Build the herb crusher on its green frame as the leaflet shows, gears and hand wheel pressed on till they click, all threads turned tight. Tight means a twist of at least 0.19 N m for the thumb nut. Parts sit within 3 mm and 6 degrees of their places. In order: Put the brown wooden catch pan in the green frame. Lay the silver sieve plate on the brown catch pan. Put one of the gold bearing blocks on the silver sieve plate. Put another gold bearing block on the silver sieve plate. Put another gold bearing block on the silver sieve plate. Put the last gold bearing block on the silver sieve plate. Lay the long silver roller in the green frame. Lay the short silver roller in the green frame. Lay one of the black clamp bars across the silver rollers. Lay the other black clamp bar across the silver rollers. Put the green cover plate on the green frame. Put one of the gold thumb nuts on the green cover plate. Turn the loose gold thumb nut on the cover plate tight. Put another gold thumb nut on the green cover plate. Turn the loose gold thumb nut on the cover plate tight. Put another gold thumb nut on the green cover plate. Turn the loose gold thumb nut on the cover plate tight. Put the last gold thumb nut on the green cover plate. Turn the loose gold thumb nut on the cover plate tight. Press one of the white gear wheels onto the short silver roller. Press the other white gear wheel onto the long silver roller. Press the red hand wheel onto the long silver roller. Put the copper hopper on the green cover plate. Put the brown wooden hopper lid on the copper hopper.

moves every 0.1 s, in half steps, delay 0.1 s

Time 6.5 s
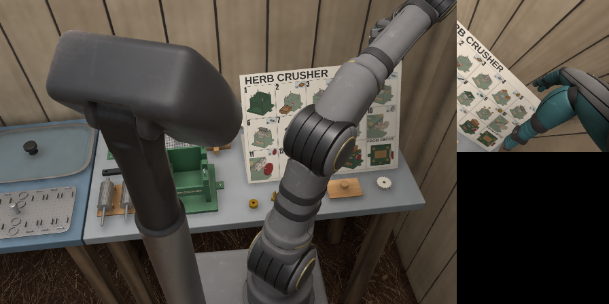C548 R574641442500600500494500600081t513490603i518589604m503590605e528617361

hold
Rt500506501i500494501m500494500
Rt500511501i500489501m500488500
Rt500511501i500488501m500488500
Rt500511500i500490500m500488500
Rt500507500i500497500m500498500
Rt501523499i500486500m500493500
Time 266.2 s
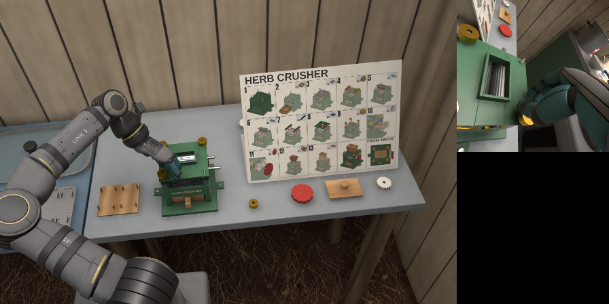C548 R452703417502600500588499452021t523532601i518566606m504566605e397656355

R483500499501448502500t483467498
R494500500501416502500t496495500
R498500501499396502500t504510502
R498500501498392501500t506515502
R498500501500402500500t505511501
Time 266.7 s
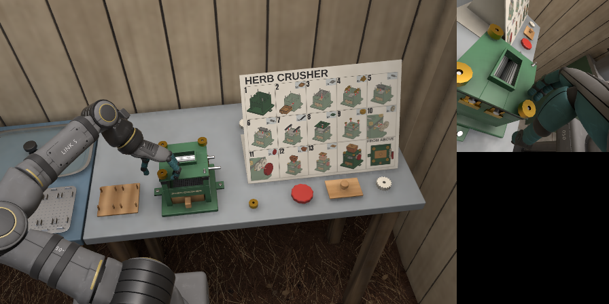C548 R449703417500600500600500504048t510506605i518566605m504566605e396649340

R500500500500430500500
hold
hold
hold
hold
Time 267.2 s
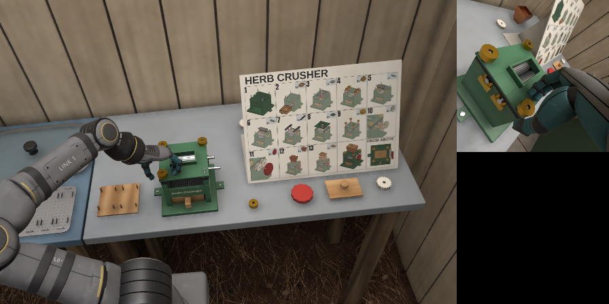C548 R449703417500600500594500534043t513511605i518566605m504566605e399643333

R501500502500500500500
hold
hold
R503500503
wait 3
Rt500501500i500498500m500498500
Rt500504500i500495500m500495500
hold
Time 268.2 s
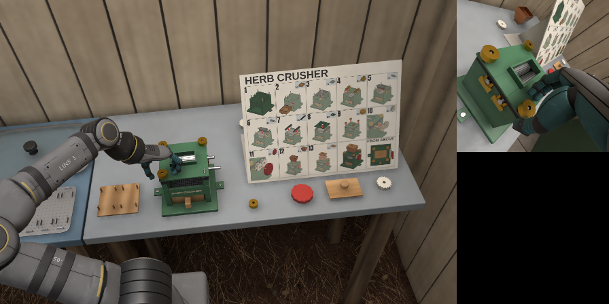C548 R449703417500600500594500534042t513512605i518566605m504566605e399643333

Rt500505500i500495500m500495500
Rt500504500i500495500m500495500
Rt500504500i500495500m500495500
Rt500504500i500495500m500495500
Rt500504500i500495500m500495500
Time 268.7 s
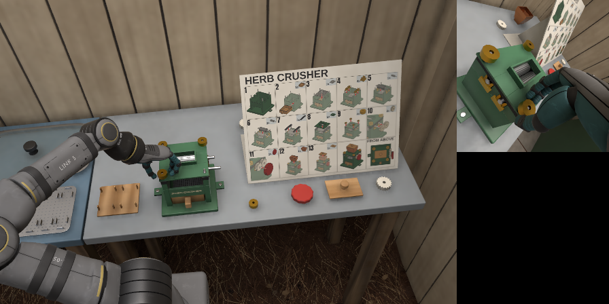C548 R449703417500600500594500534026t513518605i518557605m504557605e399643333

Rt500505500i500495500m500495500
Rt500501500i500494500m500495500
Ri500494500m500495500
Rt500502500i500499500m500499500
Rt501510498i500496498m500498499
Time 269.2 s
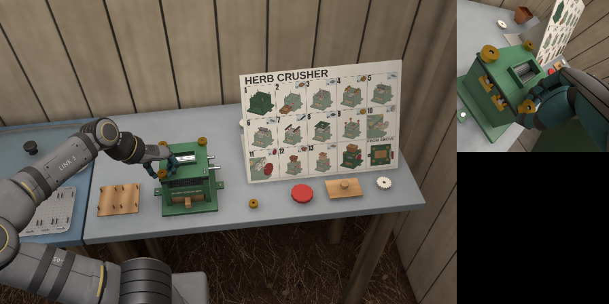C548 R449703417500600500594500534020t513519605i518552606m504552606e399643333

Rt501519495i499491496m500496498
Rt502525492i499486495m500494497
R502500501500522500500t502523493m500493497
R502500499500548500500t501518495i500489496m500494497
R502500499500568500500t500516496
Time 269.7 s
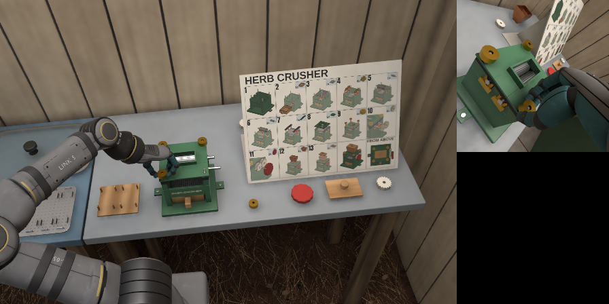C548 R449703417500600500597500525016t513523605i518551605m503552605e398645335

R502500499500572500500
R502500499500574500500i499491497
R502500499500578500500t505518495i498490497m501492497
R501500498500576500500t507520493i498489496m501490496
R501500498500568500500t508522493i498488496m501489496
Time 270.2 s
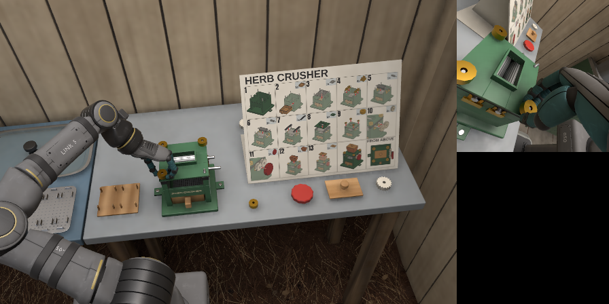C548 R449703418501600500596499473016t508523604i518549605m503554606e396653348

R501500498500548500500t509521492i499489495
R501500496t511521493m500488495
Rt513521493m500487495
hold
Rt514522493
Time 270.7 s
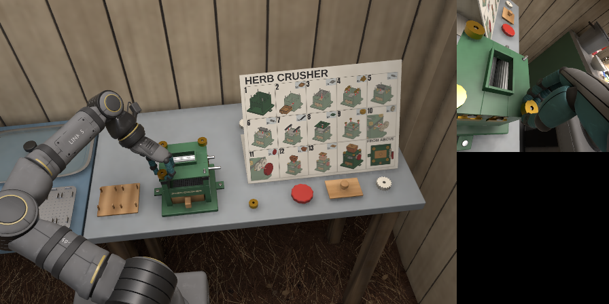C548 R449704418501600500589499454016t506523604i519548605m503554606e397655354

hold
Rt509514497i498494498m500493497
Rt501502500i500499500m500499500
R501494496501496502500t500499500i500501500m500501500
R503474497501480502500t500499500i500501500m500501500e497490482
R511460496501456502500t501498500i500502500m500502500
R529456498500424500500t500498500i500502500m500503500
R553466496500398500500t502494500i500509500m500507500
R579476497499380498500t504489500i499515500m500511499
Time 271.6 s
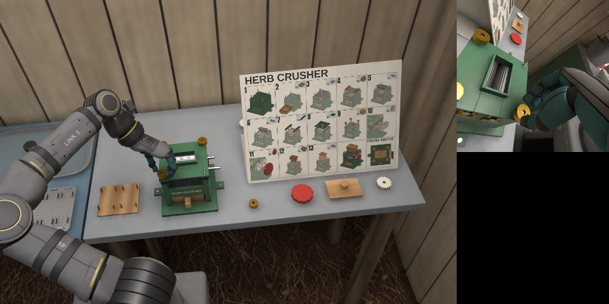C548 R452698417500600501598500479021t506520604i520551605m503557606e397649345

R601484496499374498500t505487500i498518500m501513499
R620492497499372498500t504491500
R629502496499376498500t503495500i499508500
R624514496501386498500m500502500
R616522496501398498500
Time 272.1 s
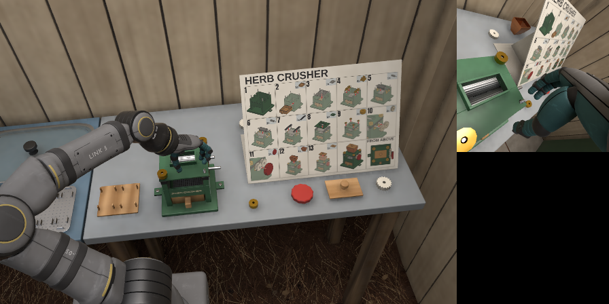C548 R473695417499600500579501562050t512508604i518570605m504571605e420623333

R603532496501408498500
R595540496499416498500
R586548495498420499500
R582552496499416496500
R579564497499408498500
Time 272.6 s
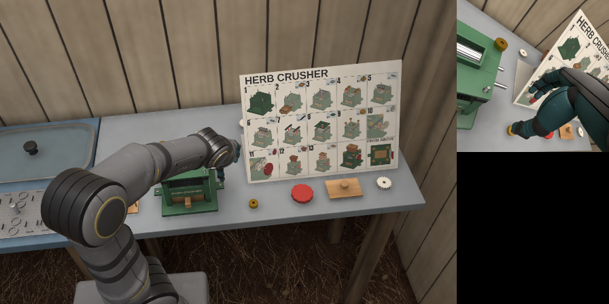C548 R492701416499600499527501596052t512507604i518571605m503571605e454614335

R573574499503400497500
R556584500504400499500
R537584499504410499500
R519562500502438499500
R508534500
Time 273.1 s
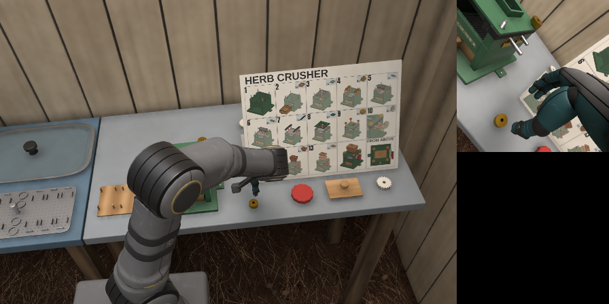C548 R504717415500600500462500592052t512507604i518571605m503571605e478622348

hold
hold
hold
R500526500t500504500i500496500m500497500
R499550496t500506500i500494500m500495500
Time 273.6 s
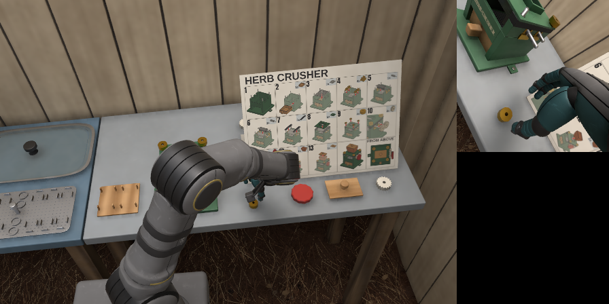C548 R505720415500600500454500589051t512507604i518571605m503571605e479623349

R499570496m500495500
R499568496499502498500t500505500i500495500m500495500
R498558499t500504500i500495500m500495500
R500544500t500504500i500495500m500495500
R500526500t500504500i500496500m500495500
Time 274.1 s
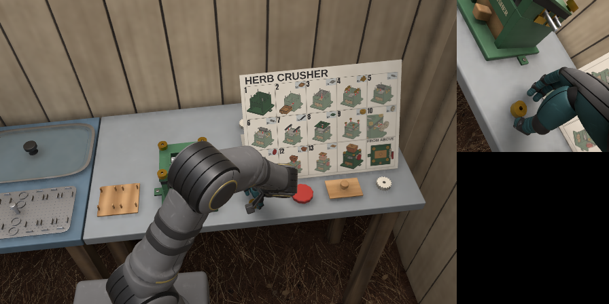C548 R505732415501600500455500589037t512514604i518563605m503564605e486628353

Rt500504500i500496500m500495500
Rt500504500i500496500m500495500
Rt500504500i500496500m500495500
Rt500504500i500496500m500495500
Rt500504500i500496500m500495500
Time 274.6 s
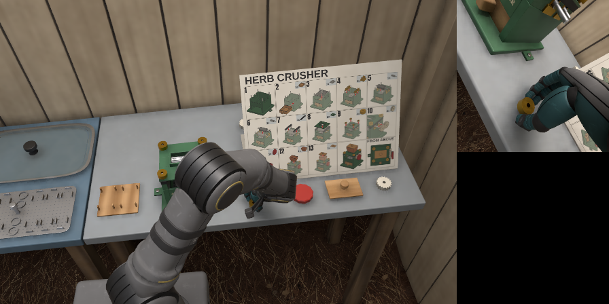C548 R505735415501600500455500589023t513520604i518556605m504556605e487628353

Rt500504500i500496500m500495500
Rt500499500i499500500m500495500
Rt500504499i499498499m500499499
Rt501511497i499495498m500498498
R499484502500488500500t501513497i500493498
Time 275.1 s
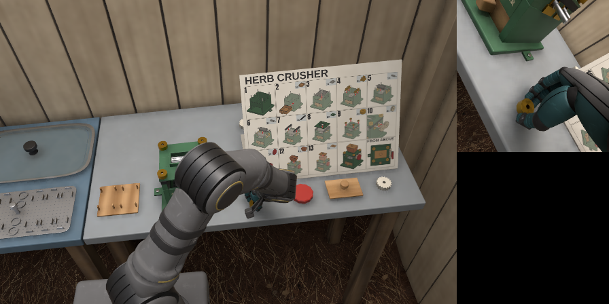C548 R505734415501600500455500589020t513521604i517555605m503552606e487628353

R493452504500470500500m500497498
R480414504500444500500m500496499
R462384505500424500500
R444370507498408501500t501512497i499492498m500495499
R426368510498402501500t501513496i499491497
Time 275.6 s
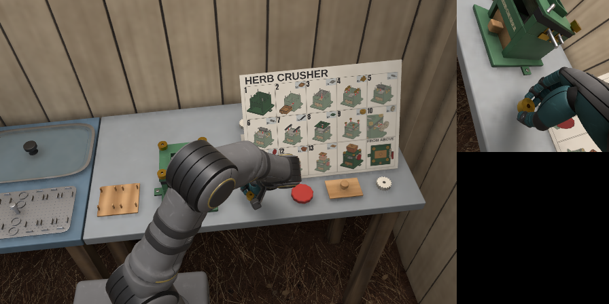C548 R501721415501600501430500571018t513523604i518554605m503553605e481625352

R414374514498398501500t501515496i499490497m501494498
R402384515500396500500
R402406515500392500500
R408434514500390500500
R426470510498396501500
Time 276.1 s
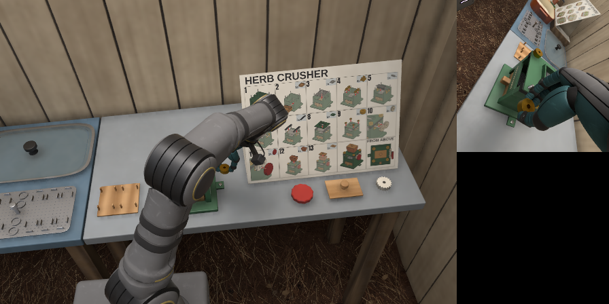C548 R483697418501600502400501506018t513523604i517554605m504553605e475623355

R450502509499408502500
R472520504499432502500
hold
R496508501500484500500
hold
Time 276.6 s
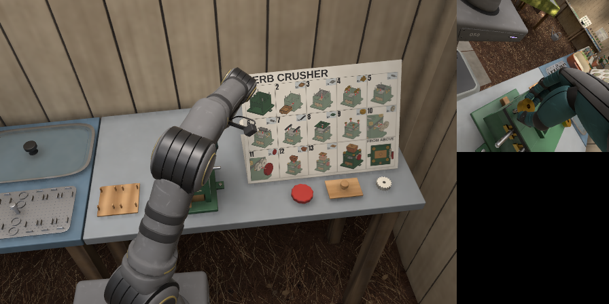C548 R475697419499600501411500455018t513523604i517554605m504553605e476627362

hold
hold
R500506500
R499512498
R499518498501500498500
R500520500
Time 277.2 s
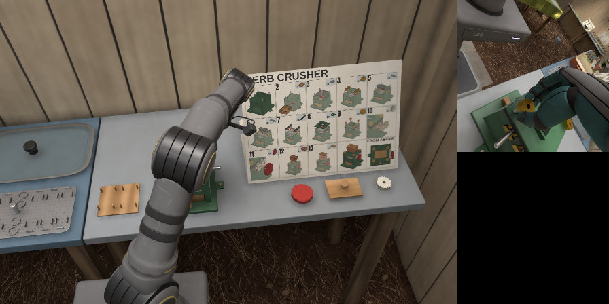C548 R474699419500600501411500454018t513523604i517554605m504553605e476627362

R500518500
R500516500500500500500
R500514500
R500510500
hold
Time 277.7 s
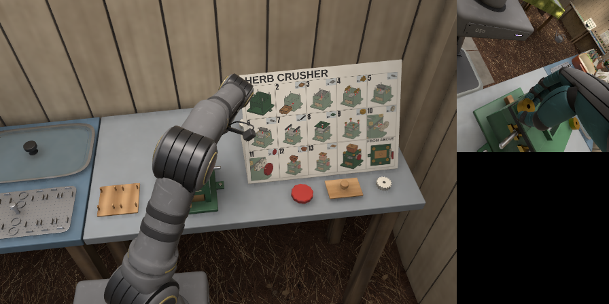C548 R475702419500600502411501454018t513523604i517553605m504552605e477628363

hold
R501504502500526500500
R499504502500558500500
R499502502500598500500
R499502502500626500500
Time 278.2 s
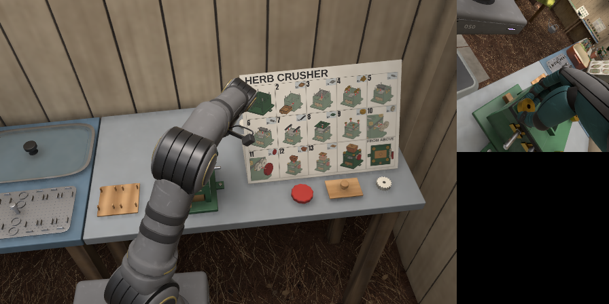C548 R474703419501600502403501478018t513523604i517553605m504552605e476625359

R499502502500644500500i500492498
R501502502500654500500
R501502504500656500500
R503502503500658500500
R502502501500656500500
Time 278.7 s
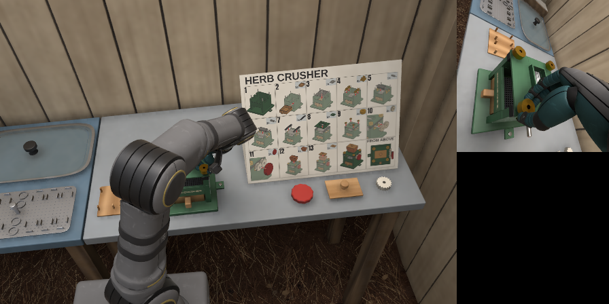C548 R474703420502600499440502580018t512522604i518552605m504552605e462616343

R502502501500654500500
R502502499502636501500e424496444
R502502499504616501500
R502502499504600499500
R501500502502598499500
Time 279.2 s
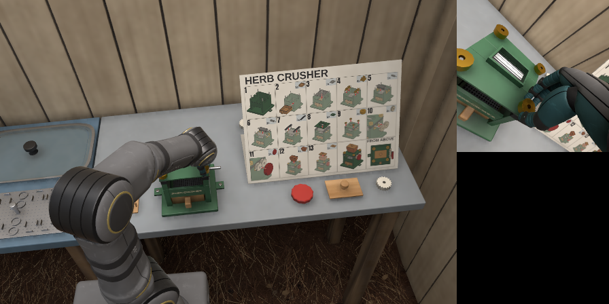C548 R475703419501600498517502598017t511523604i518553605m504553605e447615332

R501498502502602499500e368530528
R502500501500608500500
R502502501499622498500t504515495
R502504499498636499500
R502504499498648499500
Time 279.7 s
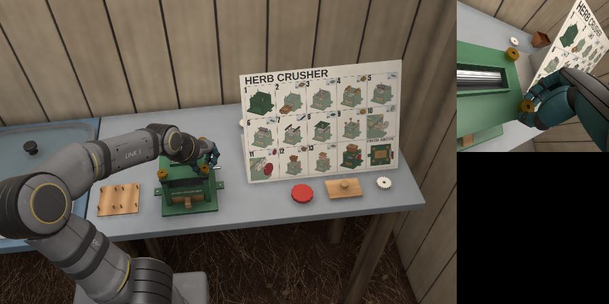C548 R475702419500600498582501557018t512523604i518553605m504553606e417626341

R502504499500654500500
R502504499500656500500i499491497m500493497
R502504499500654500500
R502502499498638501500
R499502498498614501500
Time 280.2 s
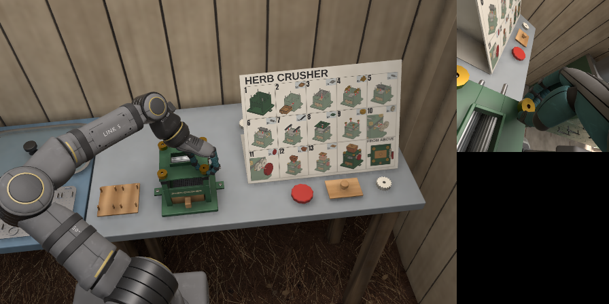C548 R475703419498600500586501448017t513523604i518553605m503553605e406649364

R499502498498576501500
R500502500498542501500
hold
hold
hold
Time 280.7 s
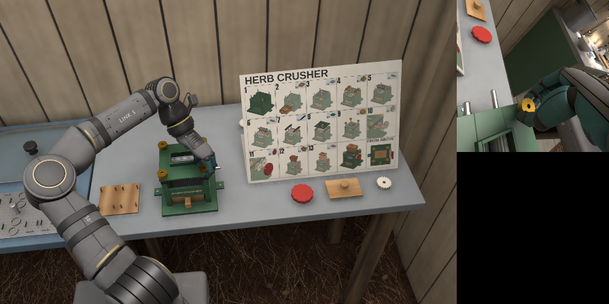C548 R475703419498600499569501428017t513523604i518553605m503552605e410653372

R500500500t501513497i499493498m500495498
R500500500500494500500t501505499i500497499m500498499
R500500500500472500500t500499500i500501500m500501500
R501500502500442500500t500499500i500501500
R501500502502404501500t500499500i500502500m500502500
R501498502502374499500t500498500i500502500m500502500
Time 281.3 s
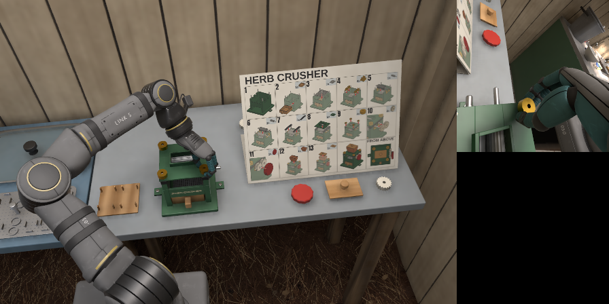C548 R475703419498600499585501448021t514521604i518555605m503554605e407650367

R501498502502356499500t500496500i500505500m500505500
R500498500501348498500t499496500i500505500m500506500
R500498500501346498500t499498500
R500500500501348498500
R498502501502360499500
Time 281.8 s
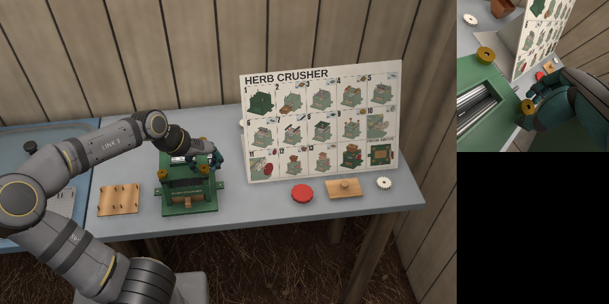C548 R475702419499600499588501548030t513518604i518561605m503560605e413629343

R498504501502374499500
R500506500500388500500i499500500e670434446
R501508498500396500500e641462467
R504510499500402500500
R504506499500404500500
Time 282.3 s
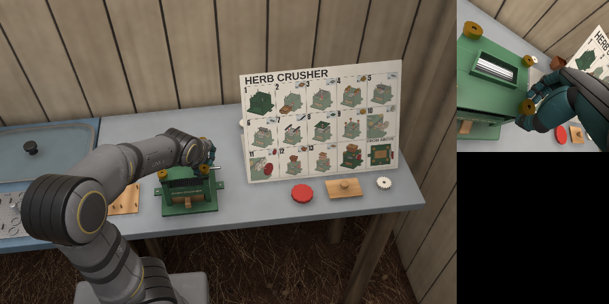C548 R474702419499600500526501597031t513518604i517561605m503561605e445615332

R502504501500390500500
R502500501502372499500
R503498503502356499500
R505496503502348501500
R504498501502346501500
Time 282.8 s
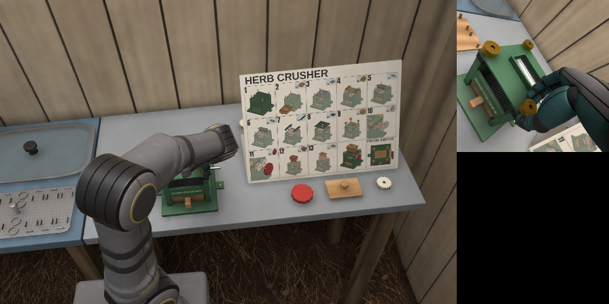C548 R474703419500600499441501581031t513518604i517561605m503561605e461616341

R504500499501346502500e591542585
R504500499500346500500
R504500499500348500500
R504498501500366500500
R502500501500390500500
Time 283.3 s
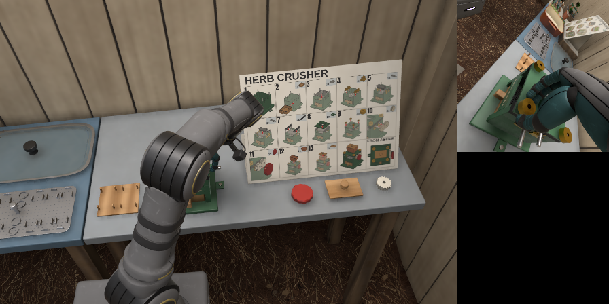C548 R475703419500600500401500487030t513518604i517561605m503560605e476625358

R502498501499428498500
hold
hold
hold
hold
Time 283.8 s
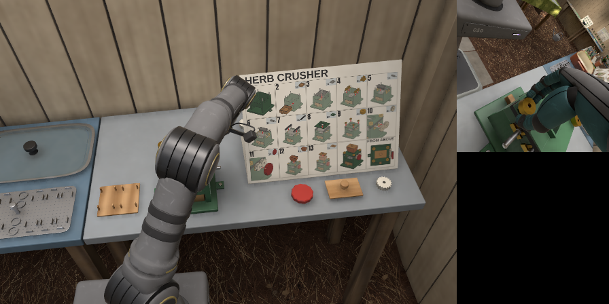C548 R475703419500600500410500457030t513518604i517561605m503560605e477629363

hold
R500500500
R499500498
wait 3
R500500500500502500500t500502500i500498500m500498500
R500500500500506500500t500504500i500495500m500495500
R500500500500508500500t500504500
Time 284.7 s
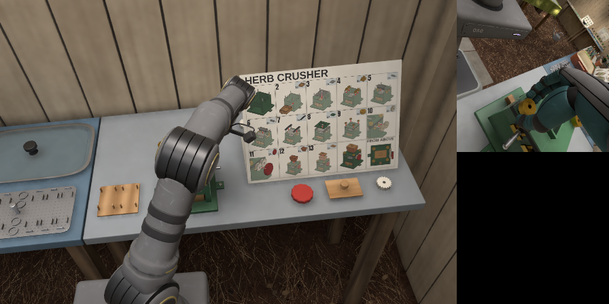C548 R475703419500600500409500458027t513519604i517559605m503559605e477628363

R501500502500510500500t500504500i500495500m500495500
R501500502500512500500t500504500i500495500m500495500
R500500500500516500500t500499500i500495500m500495500
R500500500500536500500i501500500m500495500
R500500500500562500500t500504499i500498499m500499499
